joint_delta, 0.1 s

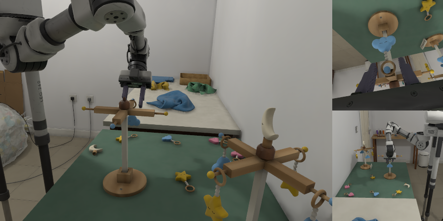R joints 18 115 -100 128 -73 109 5, 540 118 241, 12 -66 -74, 98 18 1, 46. Torso joints 673. Base. Camera 815 -581 456, -21 93 -30, 97 23 5

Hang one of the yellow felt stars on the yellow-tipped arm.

R486507513487519510501500 B500500500
